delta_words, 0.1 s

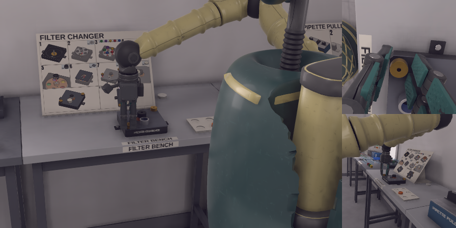R -114 664 1405, 0 100 0, -10 0 100, 31. Base. Camera 717, 2 41 91, 100 -4 0

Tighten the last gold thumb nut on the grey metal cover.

R right 1 down 1 away 1 ccw 26 B500500500
